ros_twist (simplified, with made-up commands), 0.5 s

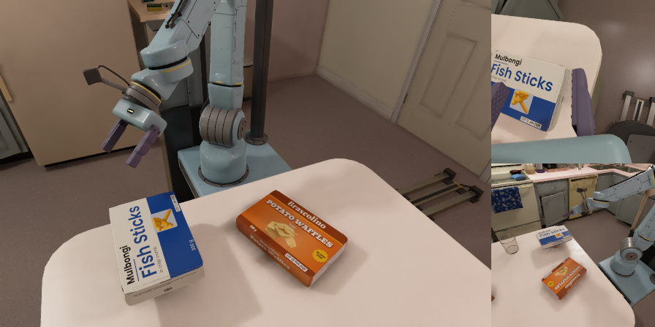R 279 -309 181, 38 -72 -57, -91 -40 -11, 72. Camera 802 -299 519, -70 36 -62, 44 90 3

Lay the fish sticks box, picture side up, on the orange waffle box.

twist: {linear: {x: -0.014, y: -0.038, z: -0.105}, angular: {x: 0.48, y: -0.52, z: 0.17}}
gripper: {position: 0.072}
